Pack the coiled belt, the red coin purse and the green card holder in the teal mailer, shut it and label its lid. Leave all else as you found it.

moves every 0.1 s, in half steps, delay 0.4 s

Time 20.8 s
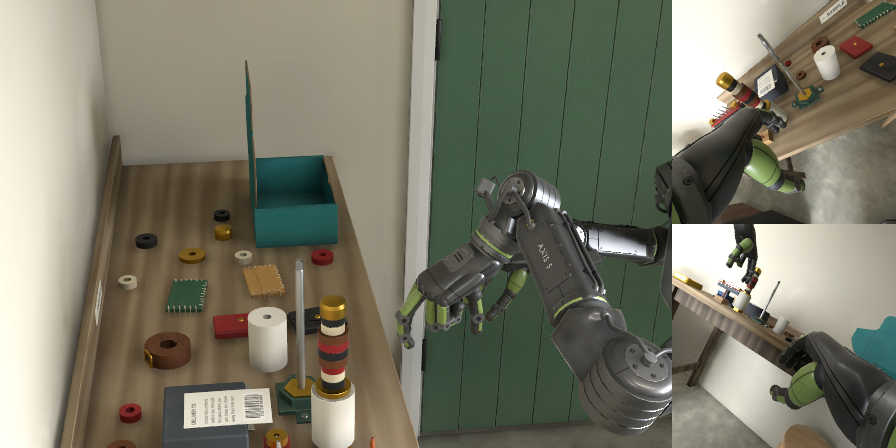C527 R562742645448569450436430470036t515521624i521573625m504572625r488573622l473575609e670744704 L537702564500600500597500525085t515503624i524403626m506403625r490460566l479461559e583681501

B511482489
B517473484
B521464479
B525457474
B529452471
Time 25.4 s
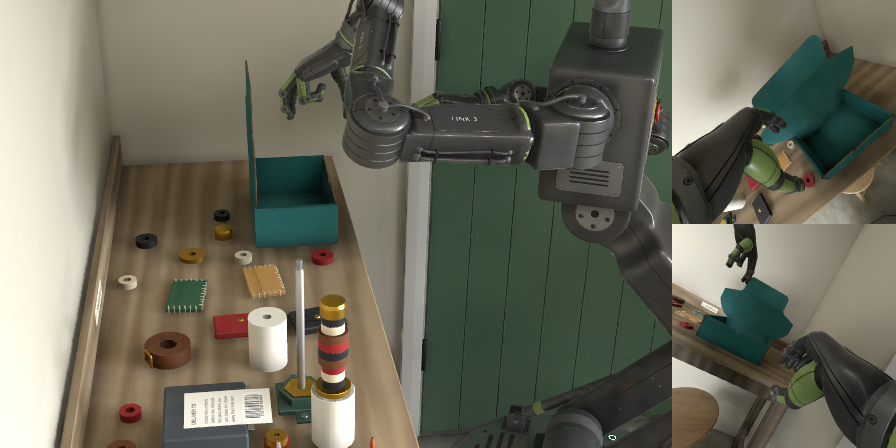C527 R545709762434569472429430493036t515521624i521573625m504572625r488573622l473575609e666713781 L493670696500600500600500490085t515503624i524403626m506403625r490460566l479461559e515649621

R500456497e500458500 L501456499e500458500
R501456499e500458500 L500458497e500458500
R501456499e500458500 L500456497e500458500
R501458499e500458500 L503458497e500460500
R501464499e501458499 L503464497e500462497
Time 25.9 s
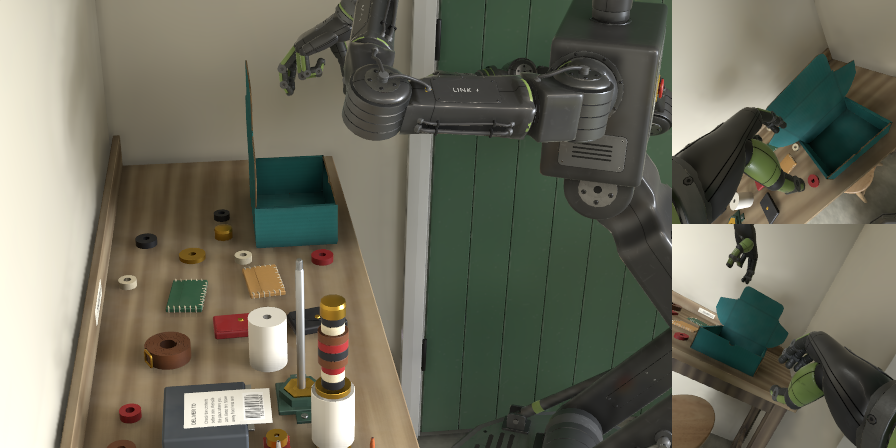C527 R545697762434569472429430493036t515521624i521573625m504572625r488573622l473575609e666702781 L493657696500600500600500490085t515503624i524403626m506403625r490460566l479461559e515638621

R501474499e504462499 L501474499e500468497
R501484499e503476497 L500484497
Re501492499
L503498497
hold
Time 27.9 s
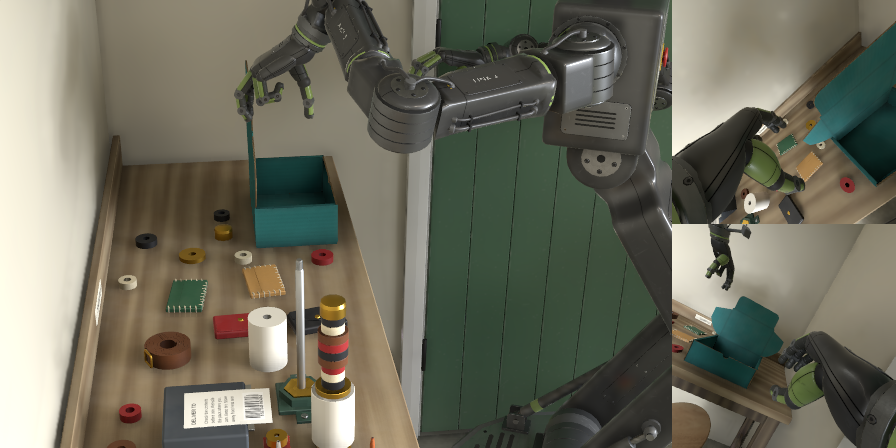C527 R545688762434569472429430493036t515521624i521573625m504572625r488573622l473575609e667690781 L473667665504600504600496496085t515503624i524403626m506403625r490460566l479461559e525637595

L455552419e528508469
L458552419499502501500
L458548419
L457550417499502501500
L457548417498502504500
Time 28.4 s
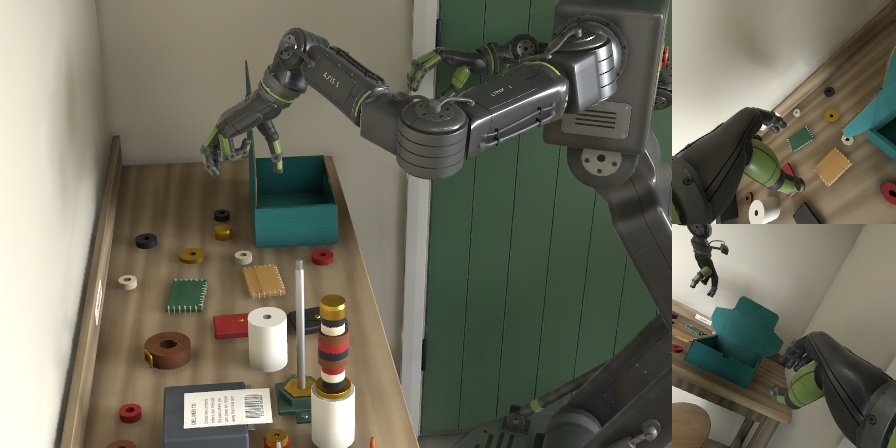C527 R545688762434569472429430493036t515521624i521573625m504572625r488573622l473575609e667690781 L460682644504600504600496496085t515503624i524403626m506403625r490460566l479461559e534641584

L458548416498502504500
L460548418497504503500
L458550419497504503500
L459554423497504503500
L463556430497502503500
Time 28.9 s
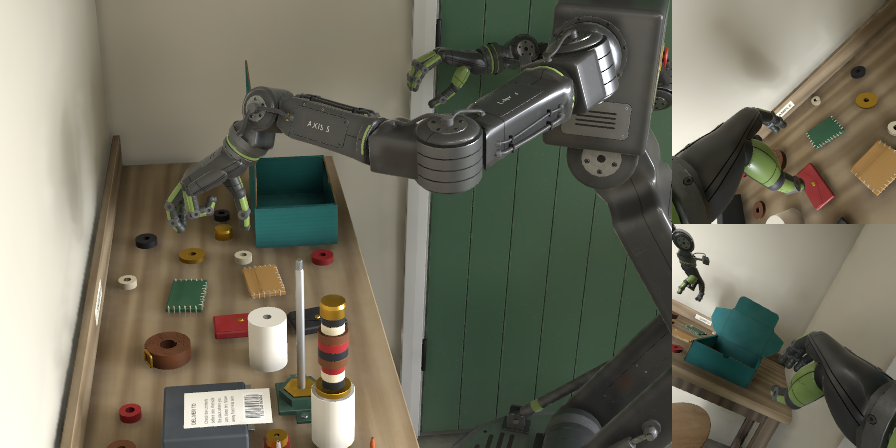C527 R545688762434569472429430493036t515521624i521573625m504572625r488573622l473575609e667690781 L448696621503600503600497494085t515503624i524403626m506403625r490460566l479461559e538644581

L469556439498502504500
L476554454498502504500
L483548467e483518523
L491538481
L498526491499500501500
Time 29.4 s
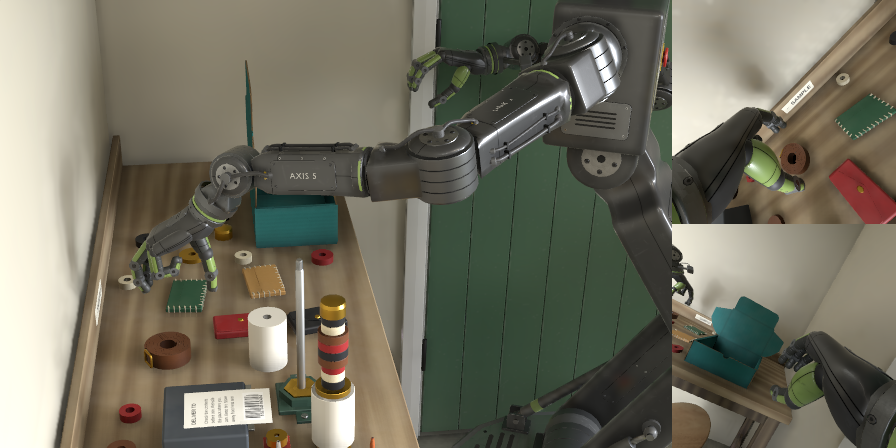C527 R545688762434569472429430493036t515521624i521573625m504572625r488573622l473575609e667690781 L438710604501600501600499491085t515503624i524403626m506403625r490460566l479461559e535650585

L501514499
hold
hold
hold
hold
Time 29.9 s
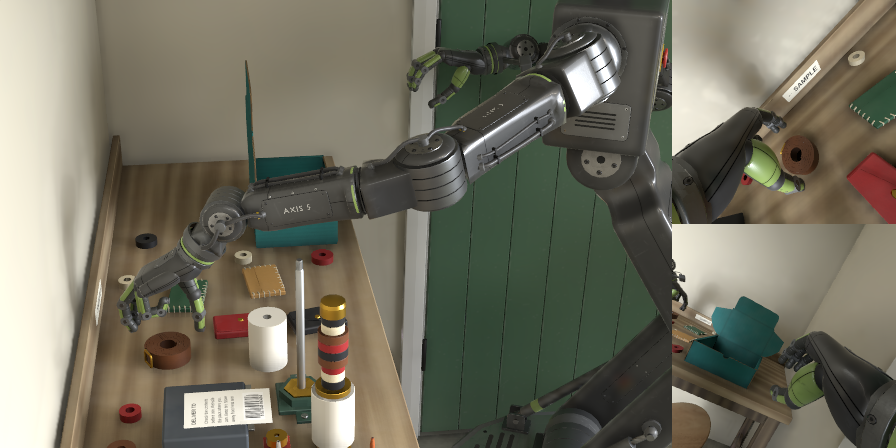C527 R545688762434569472429430493036t515521624i521573625m504572625r488573622l473575609e666690781 L435720599500600500600500491085t515503624i524403626m506403625r490460566l479461559e533654589

hold
L506494503
hold
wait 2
L501504501
L500514500
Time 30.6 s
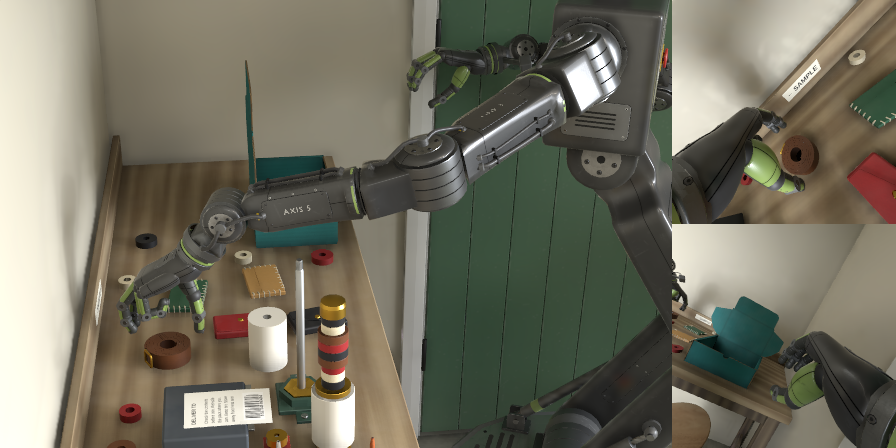C527 R545688762434569472429430493036t515521624i521573625m504572625r488573622l473575609e666690781 L435720599500600500600500491085t515503624i524403626m506403625r490460566l479461559e533654589

L499522501
L500524503
L501524501
L503520500
L503520500
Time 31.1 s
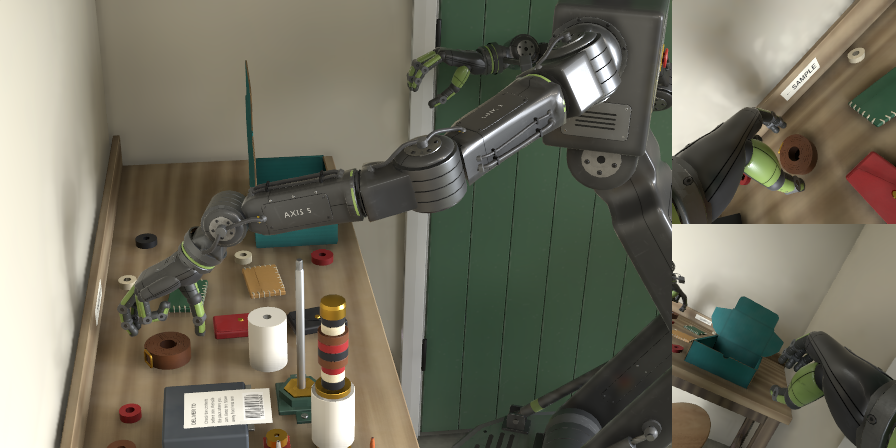C527 R545688762434569472429430493036t515521624i521573625m504572625r488573622l473575609e666690781 L435724599500600500600500491085t515503624i524403626m506403625r490460566l479461559e532655590

L503518500
L501514501
L501508501t500494500i500504500m500505500
L501504501
L503500500t500494500m501505500
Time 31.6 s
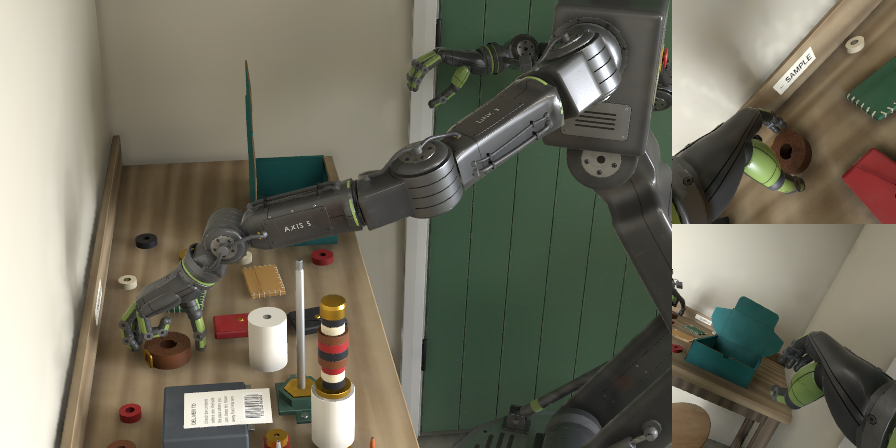C527 R545688762434569472429430493036t515521624i521573625m504572625r488573622l473575609e666690781 L435730599500600500600500491085t515503624i524403626m506403625r490460566l479461559e531659593

Lt500494500i500504500m501505500
Lt500494500m500505500
Lt500494500i500504500m500505500
Lt500495500i500504500m500505500
Lt499500500m500500499
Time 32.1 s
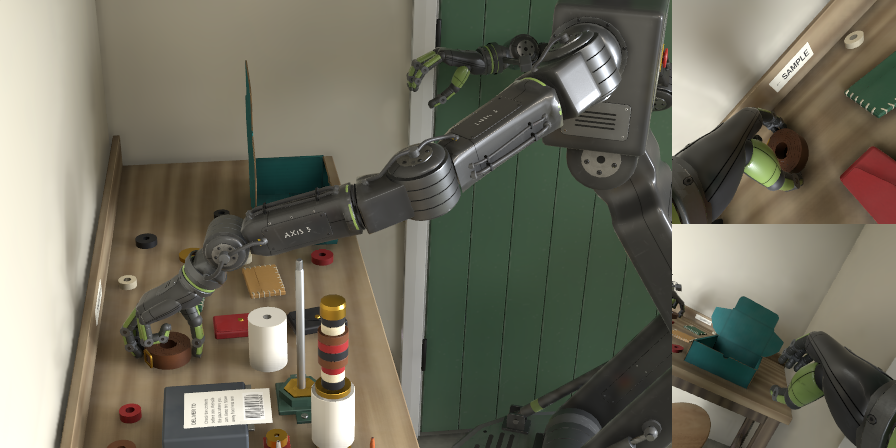C527 R545688762434569472429430493036t515521624i521573625m504572625r488573622l473575609e666690781 L435731599500600500600500491071t515495624i524409626m507410625r490460566l479461559e531660594

Li500504500m500499500
Lt500498500i500499500m500501500
Lt501492500i500501500m500504500r500500499
Lt501487500i500503500m500506500r500500497l500500497
Lt501486500i500506500m500507500l501500497
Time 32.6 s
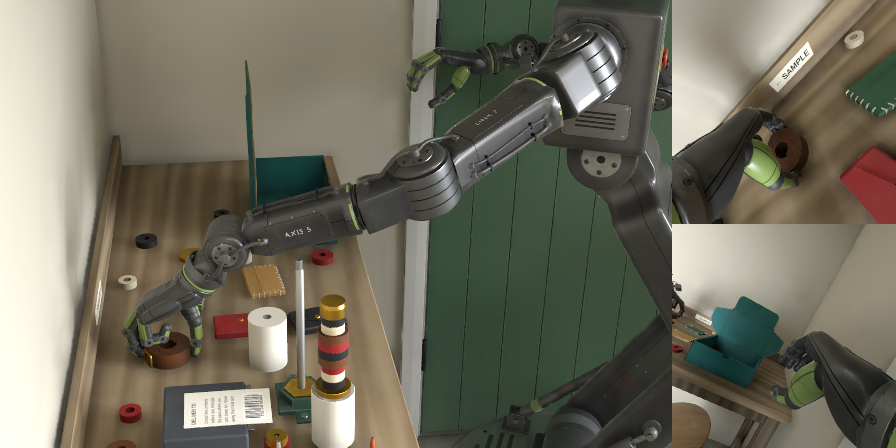C527 R545688762434569472429430493036t515521624i521573625m504572625r488573622l473575609e666690781 L435731599500600500600500491067t515494624i524413626m506411625r490460566l479461559e531660594

Lm500507499r500500497
Li499506500m500508499r500500497l501499498
Ll501499498
L501492501r500500497l500500498
L501486501r500500497l500500498
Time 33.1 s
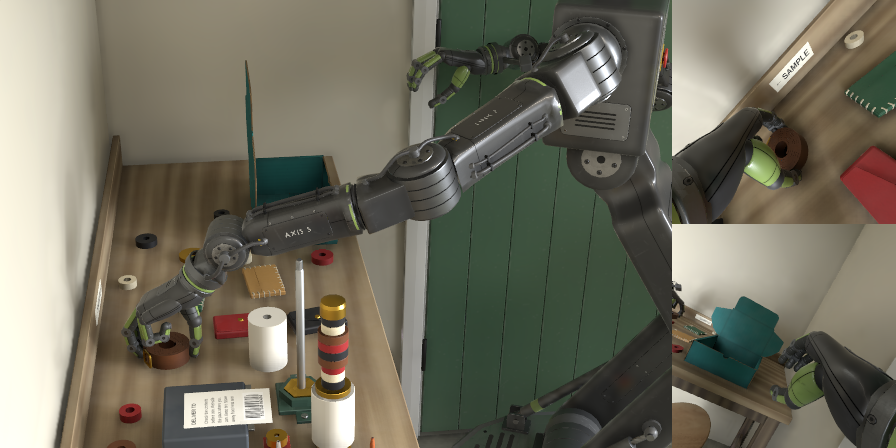C527 R545688762434569472429430493036t515521624i521573625m504572625r488573622l473575609e666690781 L435731599500600500600500491064t515492624i524413626m506412625r490460562l479461556e531660594

L503476500
L506464503t500487499r500499497l500499498
L516438518500498500500
L530420535503494500500
L547424554504492499500r500499499l500499498
L561442569504490499500e533462456
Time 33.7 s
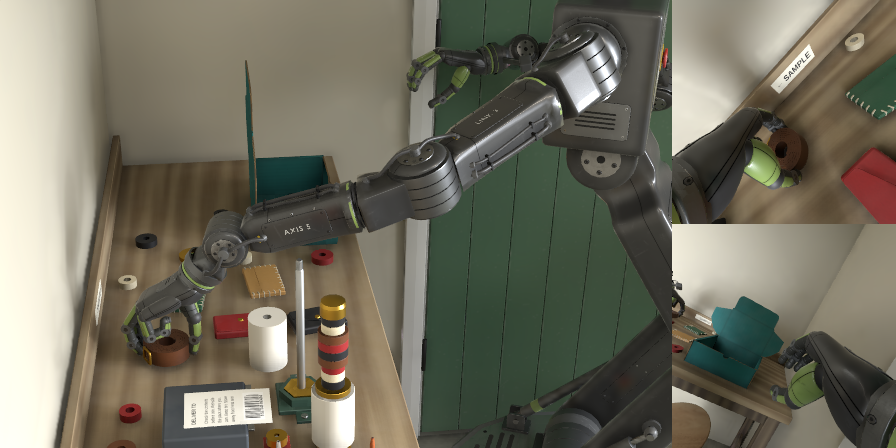C527 R545688762434569472429430493036t515521624i521573625m504572625r488573622l473575609e666690781 L435727599500600500600500491064t515492624i524413626m506412625r490460559l479460553e532658592

L569458578507490499500
L570466582507490499500r499499499
L569474584506490497500
L569474584506490497500
L567476585506490497500
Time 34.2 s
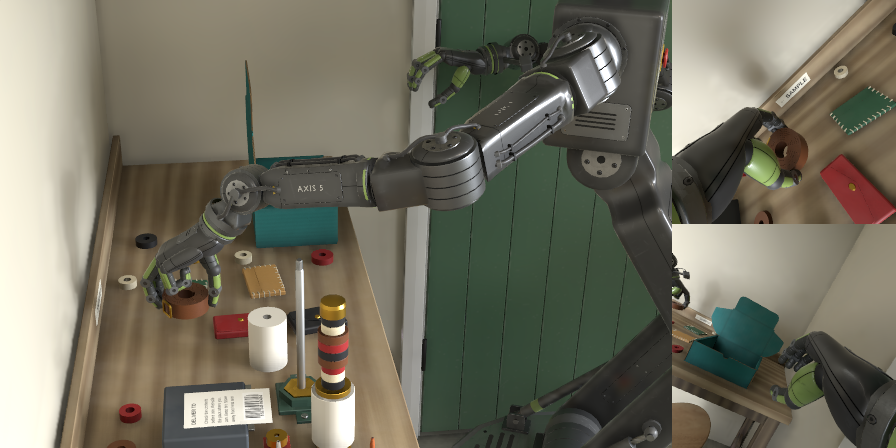C527 R545688762434569472429430493036t515521624i521573625m504572625r488573622l473575609e667690781 L448711613500600503600500498064t515492624i524413626m506412625r490458557l478458551e540647579

L566476586506492497500
L564478590504492499500
L561480590503492497500e475506523
L557482592503492497500e465508535
L551482594503494497500e460514542
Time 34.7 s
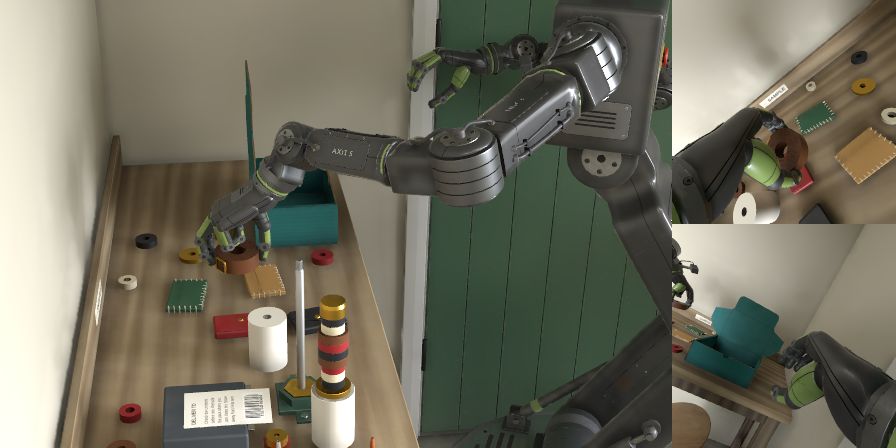C527 R545688762434569472429430493036t515521624i521573625m504572625r488573622l473575609e667690781 L466705635501600508600499507064t515492624i524413626m506412625r489458556l478458551e543647577

L547486598501494499500e454522556
L541488601500494500500e447522570
L534492605
L525496607499498499500
L517504607497500500500
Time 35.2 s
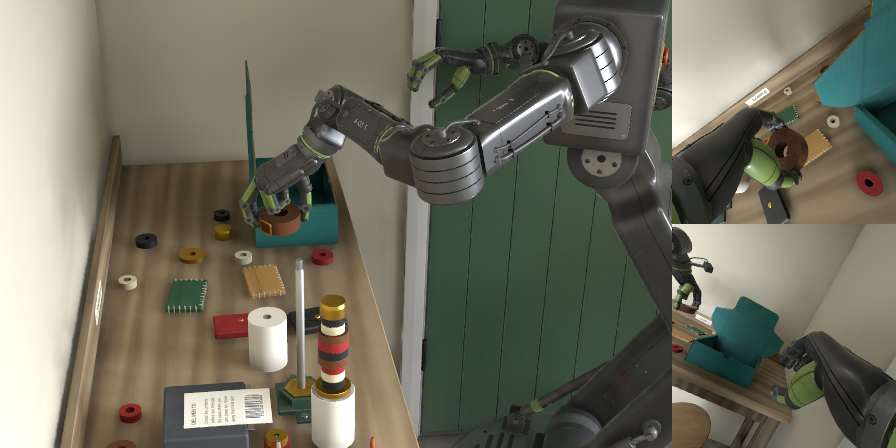C527 R545688762434569472429430493036t515521624i521573625m504572625r488573622l473575609e666690781 L481701660501599510599497514064t515492624i524413626m506412625r489458556l478458551e534650587

L511510607497502500500
L504516605497504500500e469516605
L497522603496504501500e476512607
L489530600494502503500e486514606
L486538597496502501500e496518605
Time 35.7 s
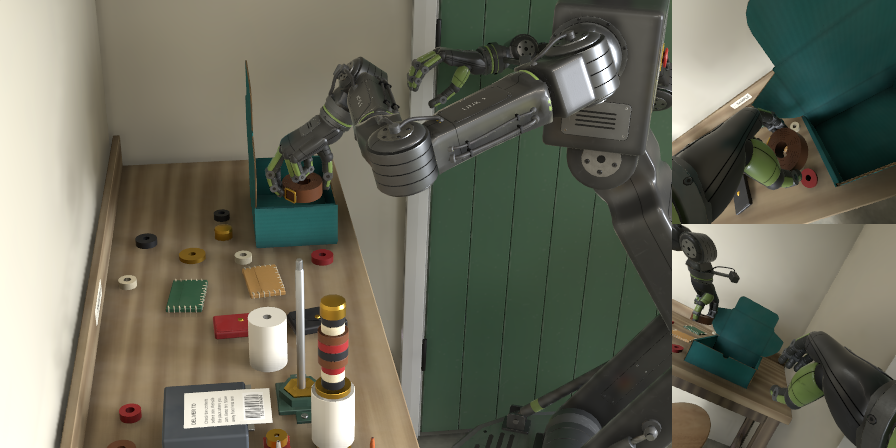C527 R545688762434569472429430493036t515521624i521573625m504572625r488573622l473575609e666690781 L486701686501600508599498516064t515492624i524413626m506412625r489458556l478458551e521657612

L482548593496504501500e503516601
L482554587496504501500
L480558576497504503500
L482560563497504503500
L485558546
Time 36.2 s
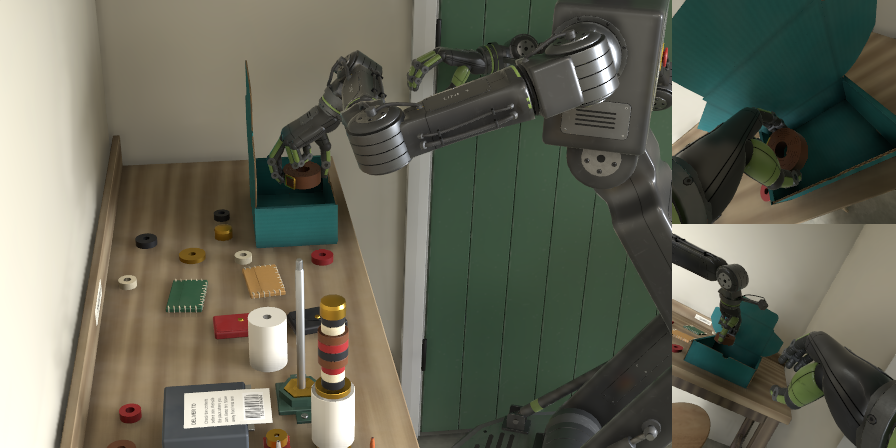C527 R545688762434569472429430493036t515521624i521573625m504572625r488573622l473575609e667690781 L484709713501600504599498514064t515492624i524413626m506412625r489458556l478458551e518661640

L489554532
L492544515500500500500
L496532504t500490500i500504500m500506500r500499500
L499516499t500497500i500501500m500502500r500499500
L500504497t500501500i500499500m500499500r500501500
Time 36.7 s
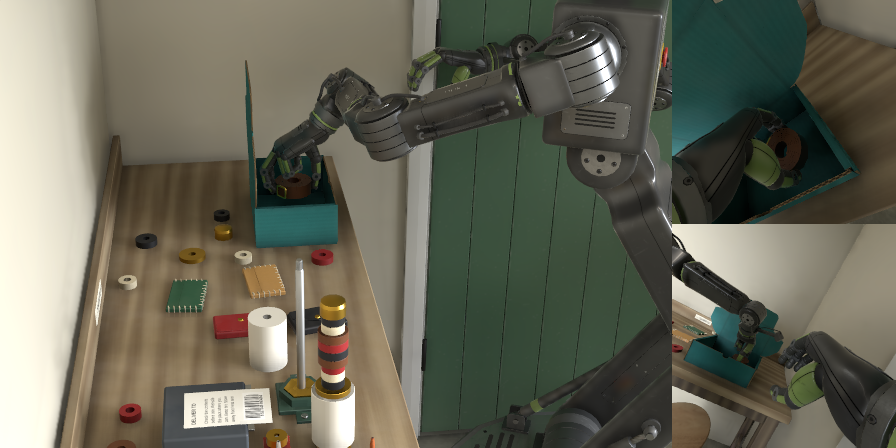C527 R545688763434569472429430493036t515521624i521573625m504572625r488573622l473575609e667690781 L480725731500600500599500511064t515492624i524413626m506412625r489458556l478458551e524666660

Lt500503500i500497500m500497500r500501500
Lt500505500i500495500m500495500
Lt500507500i500494500m500494500r500501504l500501504
Lt500505500i500497500m500494500l500501503
Lm500495500r500501507l501502506
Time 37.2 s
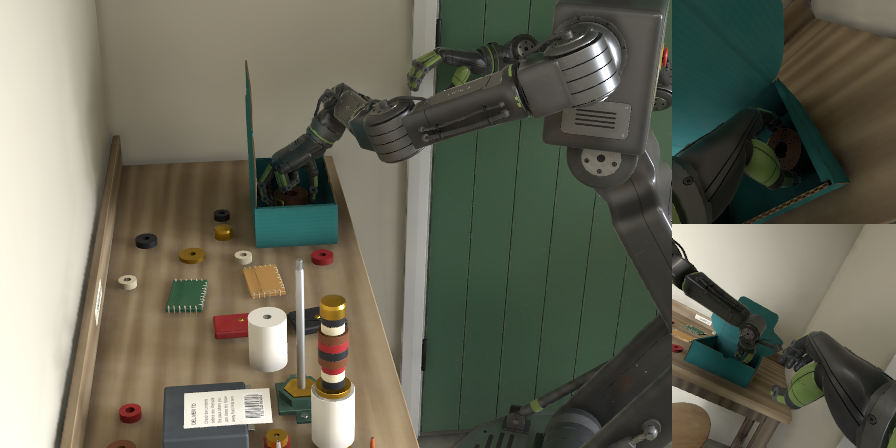C527 R545688762434569472429430493036t515521624i521573625m504572625r488573622l473575609e667690781 L478731733500600500599500511067t515493624i524412626m506411625r490458556l478458551e525668662

Ll501501503
Lr500500504
Ll500500502
Lr500500502
Lm499500500r500500502
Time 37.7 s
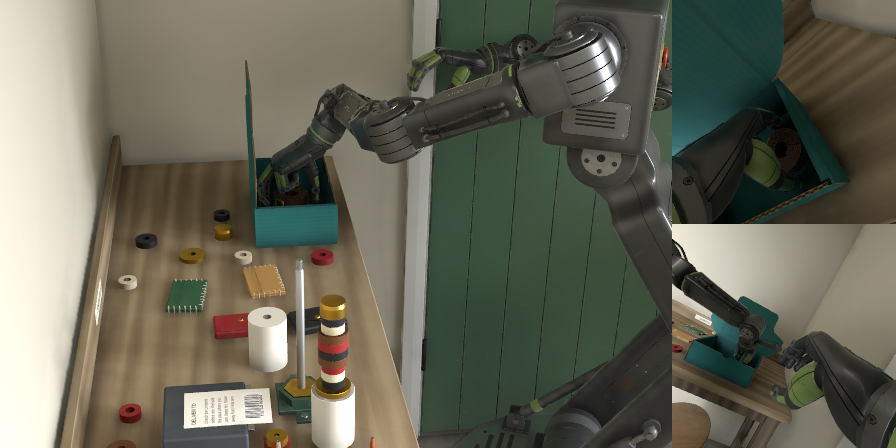C527 R545688762434569472429430493036t515521624i521573625m504572625r488573622l473575609e667690781 L478731733500600500599500511080t515500624i524407626m506404625r490460563l478460556e525668662

Ll500500502
Lm500501500
Ll501500501
L500500494
Lm500501500
Lm500501500
L501500499500500500500m500501500
hold
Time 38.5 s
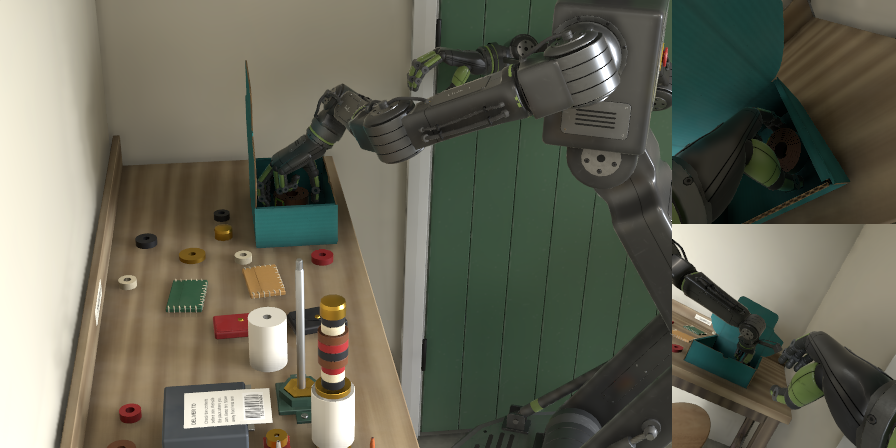C527 R545688762434569472429430493036t515521624i521573625m504572625r488573622l473575609e667690781 L478731733500600500599500511080t515500624i524407626m506404625r490459566l478461559e525668662

L503496497m500501500
L503488497
L500474497
L499458499m500502500e487476495
L500444497m500501500
L500428497
L505418487t500498500m500501500
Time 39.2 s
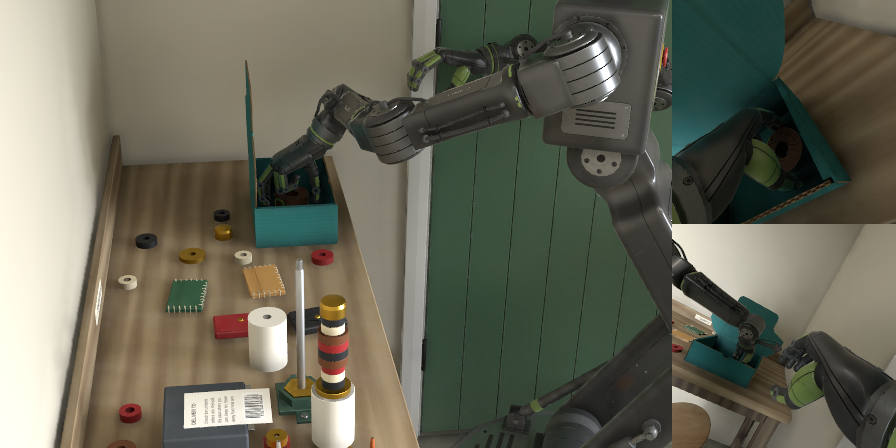C527 R545688762434569471429430493036t515521624i521573625m504572625r488573622l473575609e667690781 L478729732500600500599500511079t515500624i524407626m507405625r490459566l479460559e525668661

L516416464500496500500t500493500i500503500m500504500r500500499l500500499
L527426435501492501500t500498500i500501500m500501500r500501500l500501500e476474435
L535440417501490501500t500494500i500503500m500504500r500500499l500500499
L538458403500490500500t500502500i500500499m500500501r500500501l500500501
L540472398500490500500i500500499
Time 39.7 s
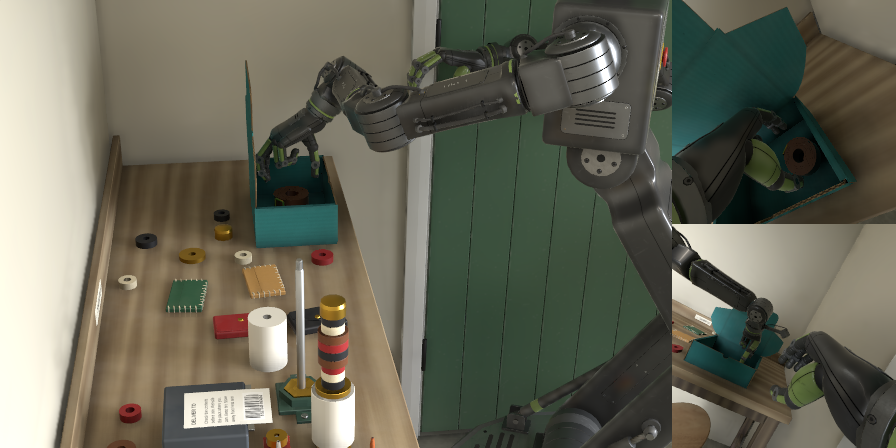C527 R545688763434569471429430494036t515521624i521573625m504572625r488573622l473575609e667690781 L480711729500600500599500512076t515498624i524407626m506408625r490459566l479460559e520660656

L538480394500488500500i500499500m500499500
L534486392500488500500e507498404
L527494391500490500500e513494401
L520500389500492500500e521494399
L506506388500494500500e530494397
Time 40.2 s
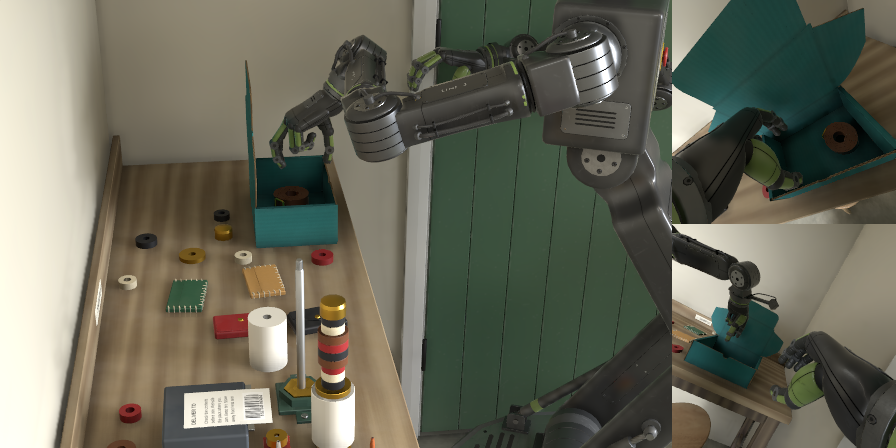C527 R545688762434569471429430493036t515521624i521573625m504572625r488573622l473575609e667690781 L488700707498600501598502520073t515497624i524409625m506409626r490460566l478461560e517658632

L489510391500496500500e537488398
L466516398500500500500e541484405
L444518410500506500500e540482420
L425520425499510499500e532484441
L413520438497512500500e520486465
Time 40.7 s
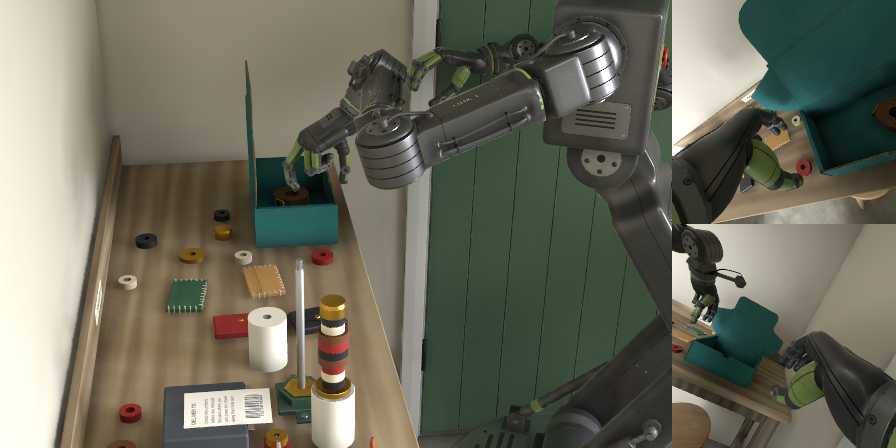C527 R545688762434569471429430493036t515521624i521573625m504572625r488573622l473575609e666690781 L491700676497600501596502527074t515497624i524409625m506409625r490460566l478461560e523656605

L406520448499514501500
L404520455500514500500
L403522459499516499500
L401526463499516499500
L404532466499516501500
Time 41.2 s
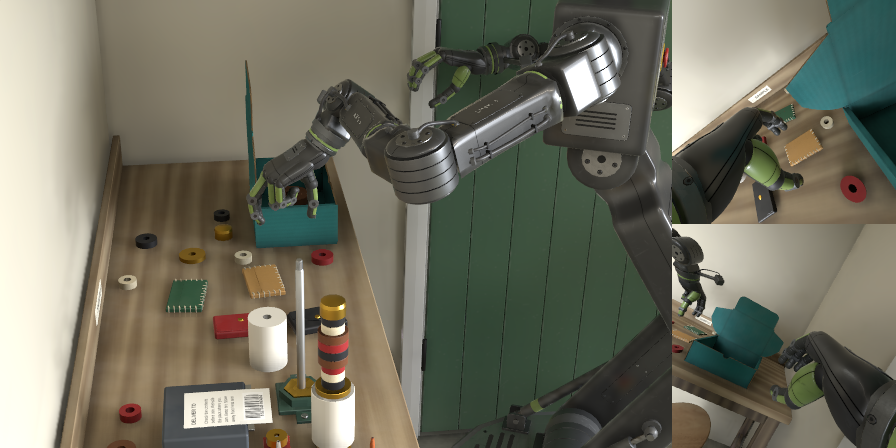C527 R545688762434569472429430493036t515521624i521573625m504572625r488573622l473575609e667690781 L471706656498600501598502519074t515497624i524409625m506409625r490460566l478461560e531652591

L412538469499514501500
L429544476500512500500
L450548484501508501500
L469548490500506503500
L486540497
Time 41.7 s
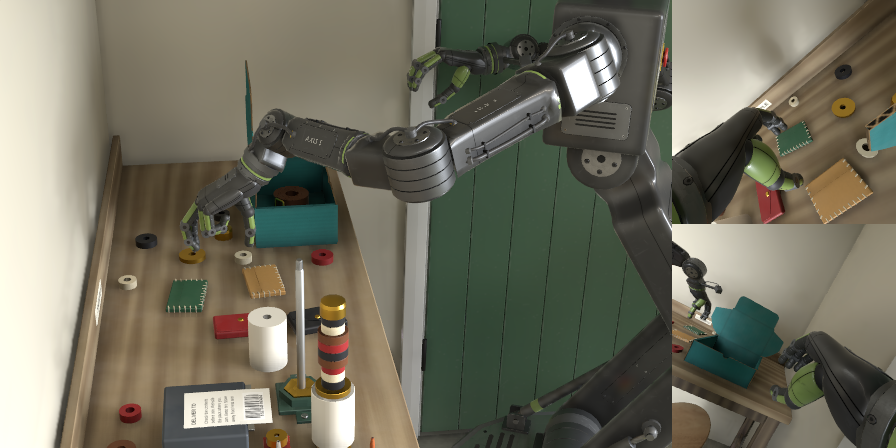C527 R545688762434569472429430493036t515521624i521573625m504572625r488573622l473575609e667690781 L445714646500600500600500505074t515497624i524409625m506409625r490460566l478461560e527654597

L497526500e494506514
L501510501500500500500
hold
L501498501
L501498501
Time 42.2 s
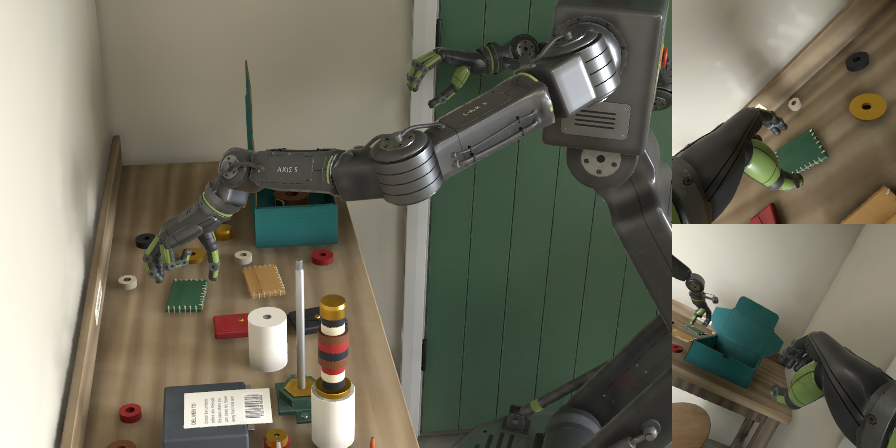C527 R545688762434569472429430493036t515521624i521573625m504572625r488573622l473575609e667690781 L437725643499600500600501500074t515497624i524409625m506409625r490460566l478461560e525658603

L501500501
L501502501
L503506500
L501508499500498500500
L501508499
L501508501
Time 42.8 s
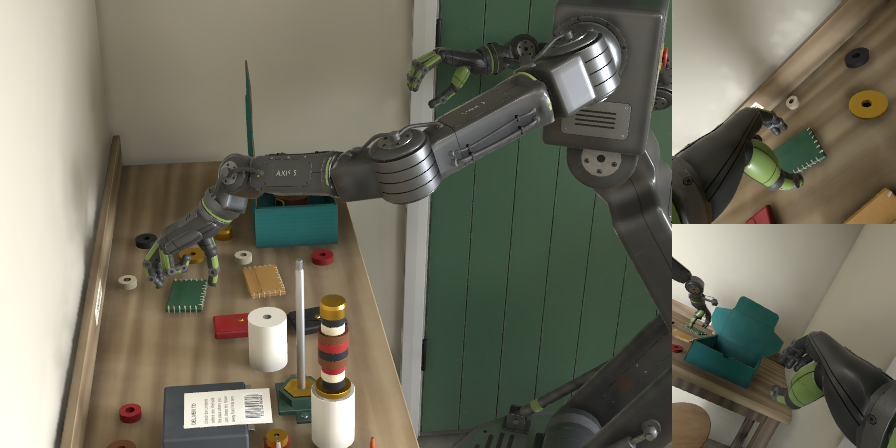C527 R545688762434569472429430493036t515521624i521573625m504572625r488573622l473575609e667690781 L437726644499600500600501500074t515497624i524409625m506409625r490460566l478461560e525658604

L501508501
L503508500
L501508499
L501508499
L500508500
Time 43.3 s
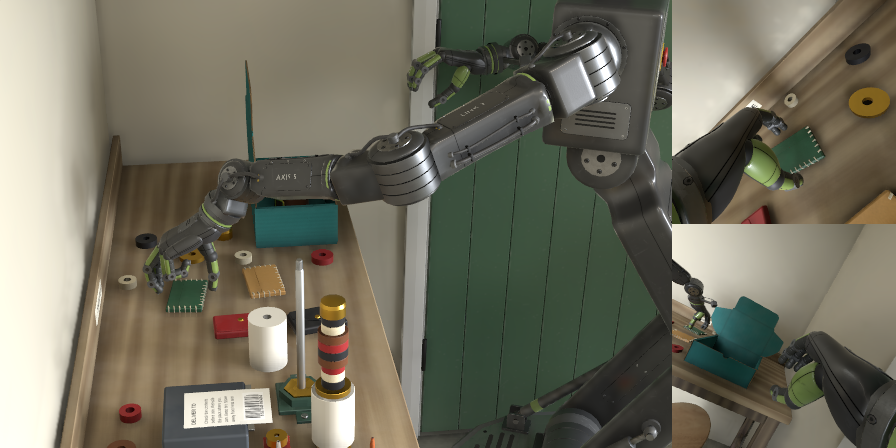C527 R545688762434569472429430493036t515521624i521573625m504572625r488573622l473575609e667690781 L437729644500600500600500501074t515497624i524409625m506409625r490460566l478461560e525660605

L501508499
L503508500
L503498500m500499500
hold
hold
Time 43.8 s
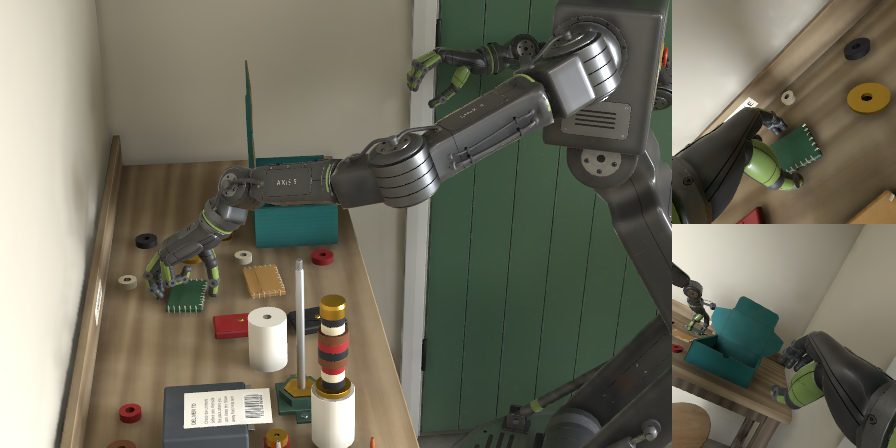C527 R545688762434569472429430493036t515521624i521573625m504572625r488573622l473575609e667690781 L437732643499600500600501501074t515498624i524409625m506409625r490460566l478461560e525661606

hold
hold
hold
L503500500t500495500i500505500m500505500
L501502499
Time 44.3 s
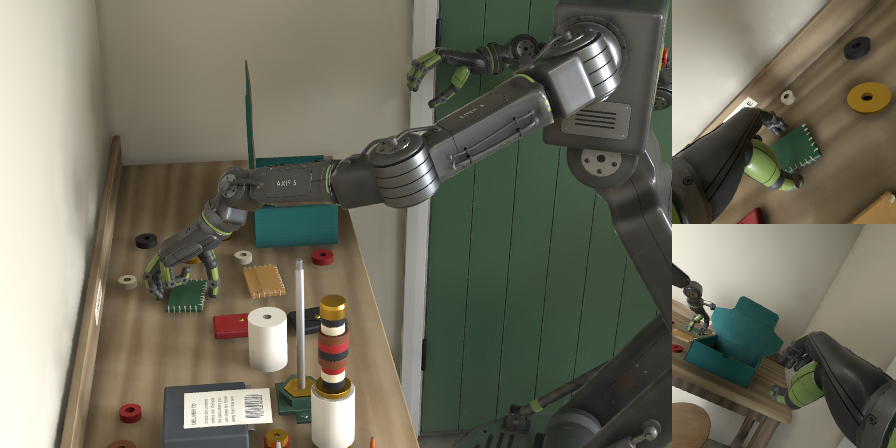C527 R545688762434569472429430493036t515521624i521573625m504572625r488573622l473575609e667690781 L437732644499600500600501501074t515498624i524409625m506409625r490460566l478461560e525661606

Li500505500
Lt500495500i500505500m500505500
Lt500495500i500505500m500505500
Lt500495500i500505500m500505500
L503502500t500494500i500505500m500505500
Li500505500m500505500
Lt500494500i500505500m500505500
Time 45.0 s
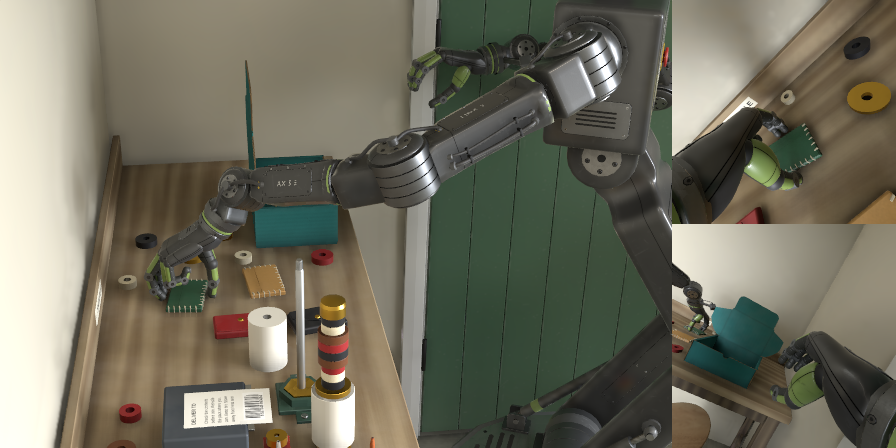C527 R545688762434569472429430493036t515521624i521573625m504572625r488573622l473575609e667690781 L437732644499600500600501501066t515495624i524414625m506414625r490460566l478461560e525661606

Lt500499500i500505500m500499500
Li500505500m500499500
Lt500496500i500501500m500501500
Lt501491500i499503500m500504500r500500498l500500499
Lt501486499i499505499m500506499r500500497l501500497
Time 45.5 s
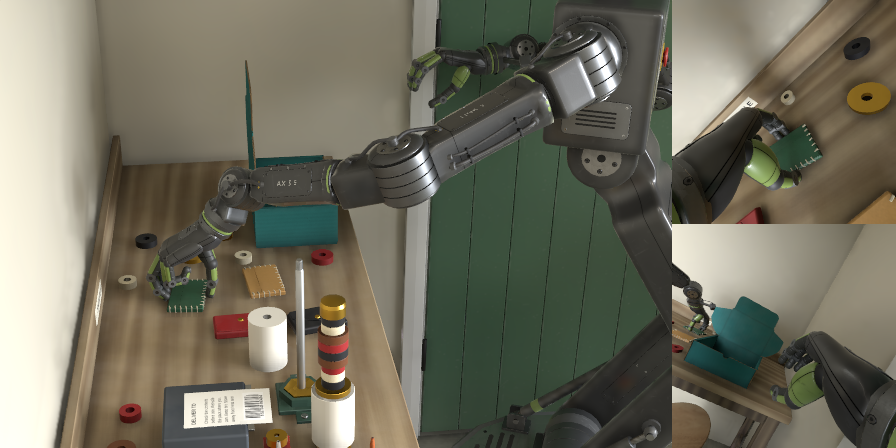C527 R545688762434569472429430493036t515521624i521573625m504572625r488573622l473575609e667690781 L437732644499600500600501501058t515493624i524420625m506419625r490460566l478461560e525661606

Lt501485499i499506499m500506499
Li500507499m500507498r500500497
Lm500507499r500500497l501500498
Ll501500498
Lr500500497l500500498
L501498499t500486499l500500498
L501492499
L501480499r500499497l500499498
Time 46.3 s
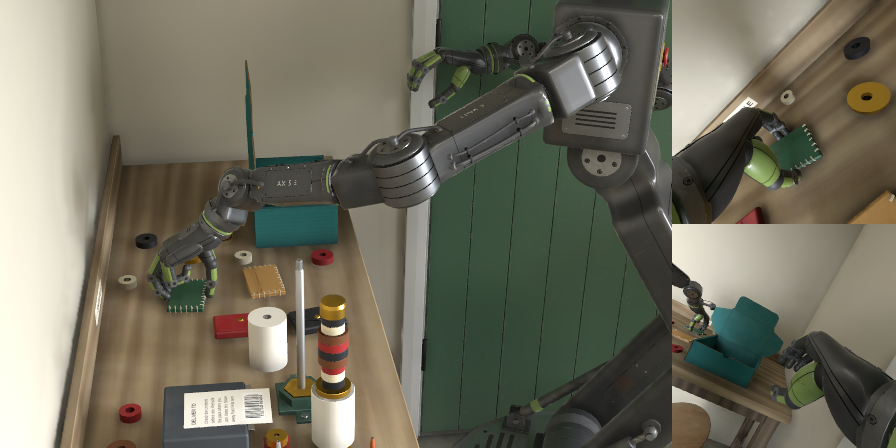C527 R545688762434569472429430493036t515521624i521573625m504572625r488573622l473575609e667690781 L437732644499600500600501501055t515491624i524421625m507421625r490460561l479461555e525661606

L504462499
L517434495499498501500
L536410489499496501500r500499498l500499498
L563414489497496500500
L585430495496496498500
L597448511494496500500r499498499e529470449
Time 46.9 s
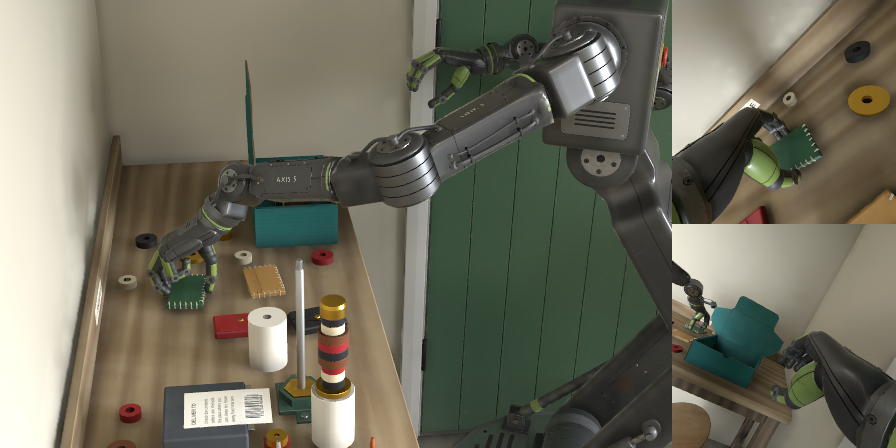C527 R545688762434569472429430493036t515521624i521573625m504572625r488573622l473575609e667690781 L437727643499600500600501501055t515491624i524421625m507420625r490459558l479460553e526658602

L601460527494496500500
L600470544496496498500
L595476559496496498500
L588480572496496498500
L580482581497496500500
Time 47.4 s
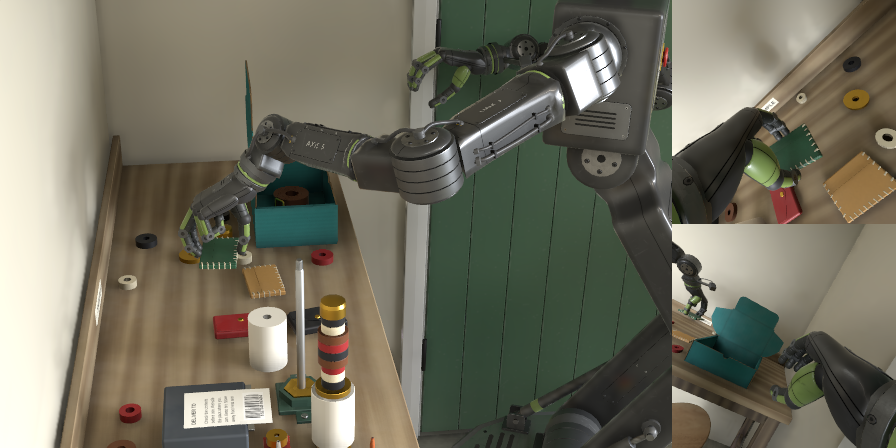C527 R545688762434569472429430493036t515521624i521573625m504572625r488573622l473575609e667690781 L459707644498600495600502505055t515491624i524421625m507420625r490457556l478459551e533650587

L570484591499496499500e462514556
L561486596499496499500e456516573
L552486601e455518584
L544490604500498500500e458518596
L532494606501496499500e463518605
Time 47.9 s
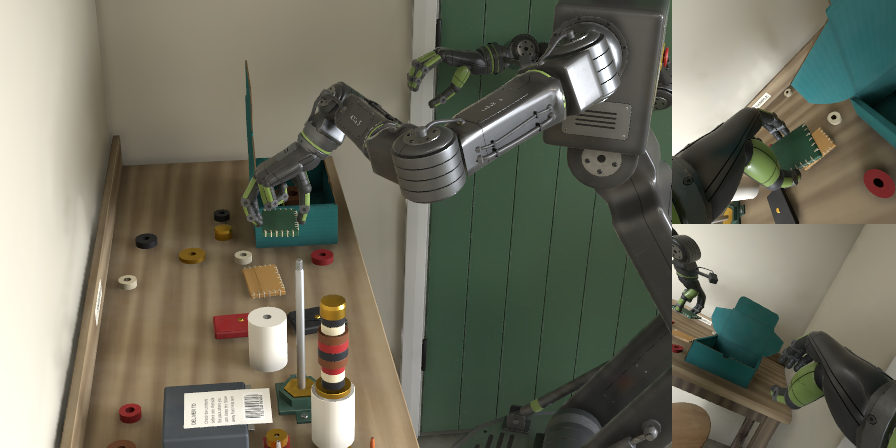C527 R545688762434569472429430493036t515521624i521573625m504572625r488573622l473575609e667690781 L481702662498600492600503509055t515491624i524421625m507420625r489457556l478459551e529652594

L521500608e471520605
L505508606504500499500t502486500e480516602
L490520601506500500500e489514594
L470542582508500500500e498520572
L456564559508502500500e506526548
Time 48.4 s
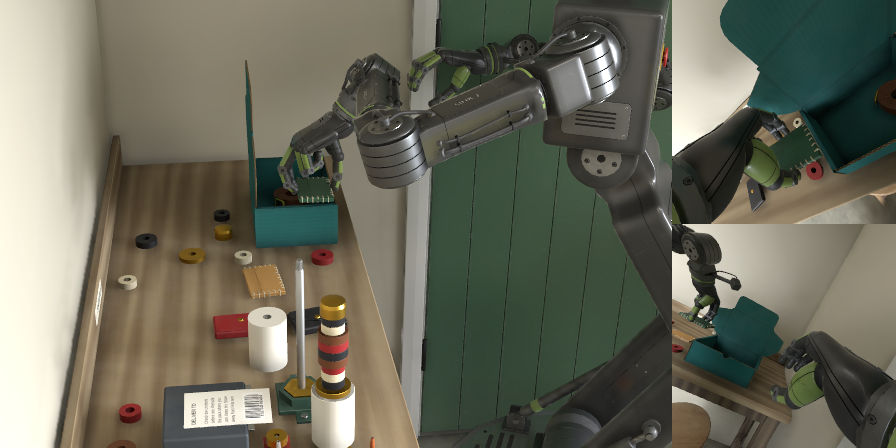C527 R545688762434569472429430493036t515521624i521573625m504572625r488573622l473575609e667690781 L492701690499600492599502512055t515491624i524421625m507420625r489457556l478459551e519657619

L455582528508502500500e512532525
L462586505
L472580493504500502500
L483568491
L493552493
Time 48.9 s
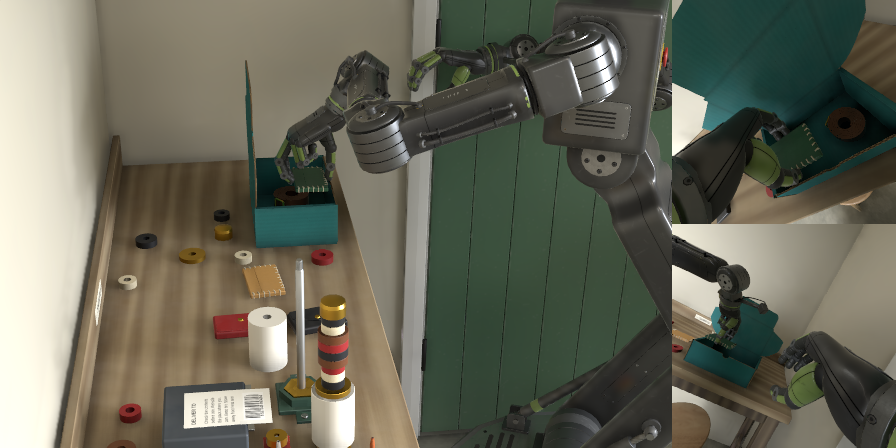C527 R545688763434569472429430493036t515521624i521573625m504572625r488573622l473575609e667690781 L485712710500600497599501511055t516491625i524421625m507421625r489457556l478459551e519663637

L499538496t500489499i499505500m500505499
L500520497t500496500i500502500m500502500
Lt500501500i500499500m500499500
Lt500503500i500497500m500497500
Lt500505500i500495500m500495500
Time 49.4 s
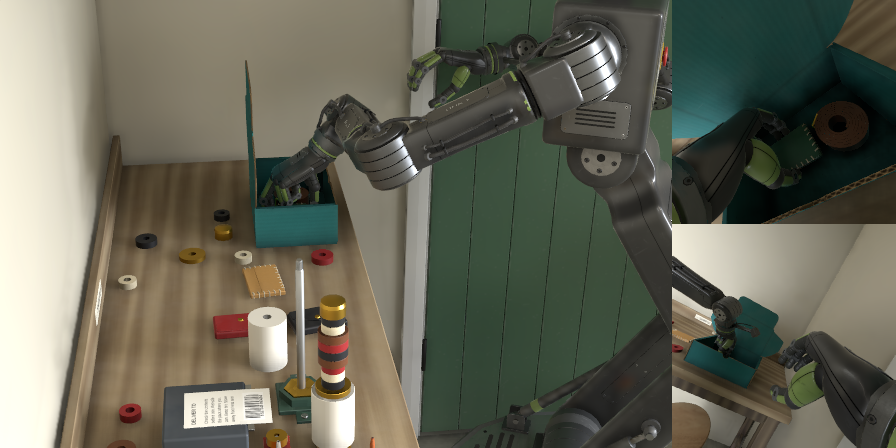C527 R545688762434569472429430493036t515521624i521573625m504572625r488573622l473575609e667690781 L479730710499600499599501512055t516491625i524421625m507421625r489457556l478459551e522670638

Lt500505500i500492500m500492500r500502504l500500503
Lt500505500i500494500m500492500r500501503l500501503
Lt500505500i500497500m500493500r500502507l501502506
Lr500500504l501501503
L503502494500500500500r500500504
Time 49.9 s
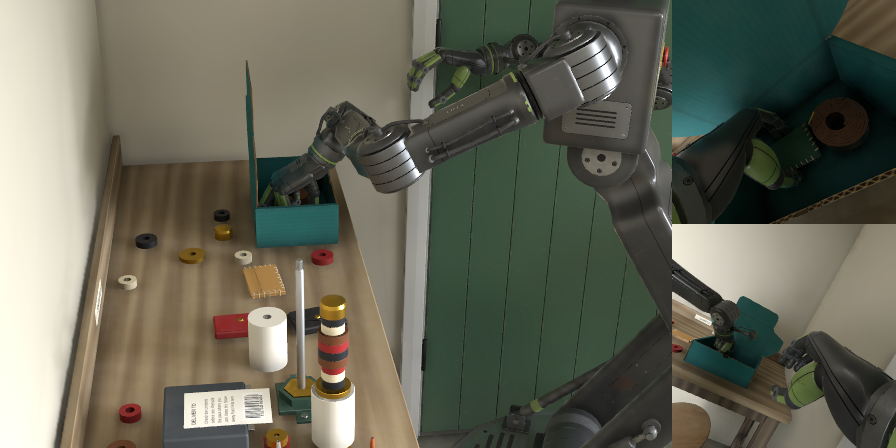C527 R545688762434569472429430493036t515521624i521573625m504572625r488573622l473575609e667690781 L479731710499600500599501512064t515494625i524415625m507416625r490457556l478459551e522670638

Lt500499500i500501500m499500500r500501504l500500503
Lt500493500i499504500m500504500r500501502
Lt500488500i499506500m500507499r500500498l501500499
Lt500487500i499506500r500500497
L500494494t500487500i500503500m500505500r500500497
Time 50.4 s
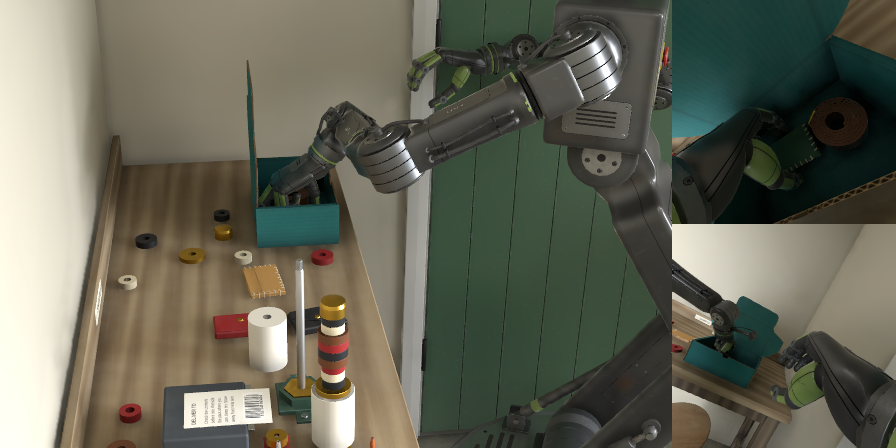C527 R545688762434569472429430493036t515521624i521573625m504572625r488573622l473575609e667690781 L479731710499600500599501511071t515497625i524412625m507410625r490459563l478460556e522670638

L497484494t500502500i501495500m500496501r500501503l500501503
L499468496i501494500m500495501r500501503l500501503e490482495
L501472499t500507499i500495500m500495500r500499503
Li500498500m500498500r500500502l500500501
L503496497t500501500
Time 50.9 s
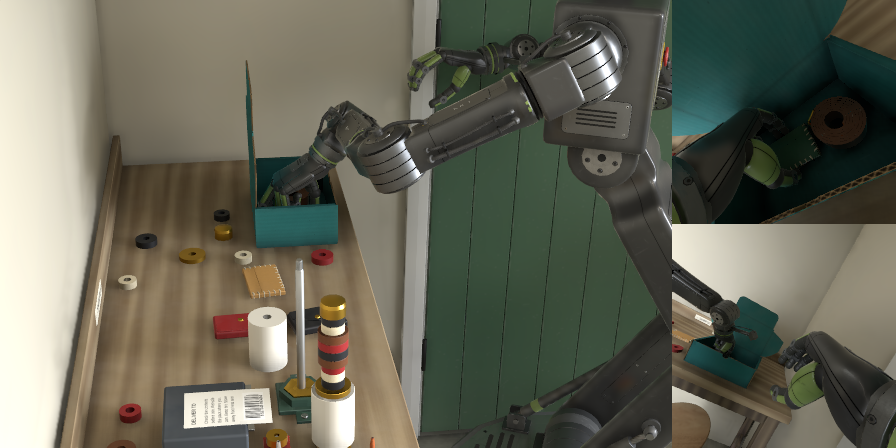C527 R545688762434569472429430493036t515521624i521573625m504572625r488573622l473575609e667690781 L479730710500600500599500512058t515489625i523416625m507416625r490460562l479460556e522670638

Li500501500m500501500
L500498497
L501498499t500501500i500499500m500499500
L501492499
L501484499
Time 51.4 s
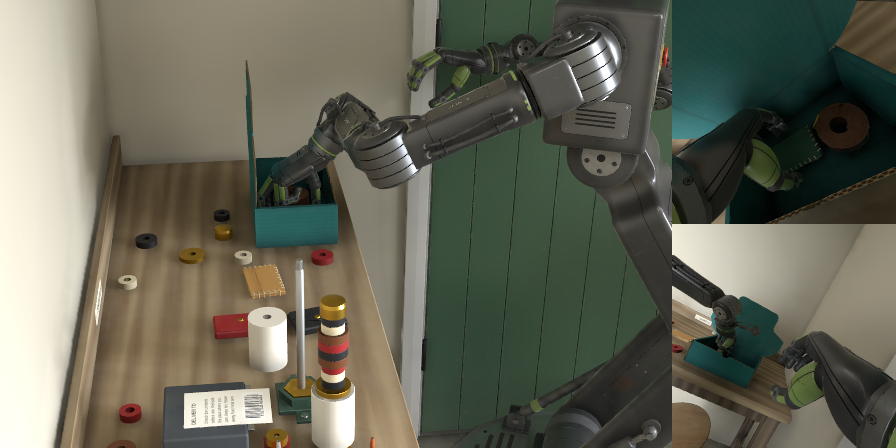C527 R545688762434569472429430493036t515521624i521573625m504572625r488573622l473575609e667690781 L479727710499600500599501511068t515495624i524412625m507412625r490460566l478461559e521668637

L500470497
L500456497
L500438497
L502426496
L516422485503510500500e489466467
